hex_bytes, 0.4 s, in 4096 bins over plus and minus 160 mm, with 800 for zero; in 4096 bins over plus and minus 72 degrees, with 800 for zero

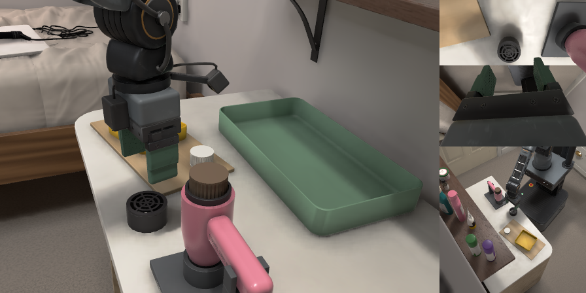R -83 292 485, 3 100 -1, 57 -3 -82, 72. Camera 403, 2 49 87, 100 -5 0

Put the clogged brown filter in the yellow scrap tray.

894A784B07399038F4625
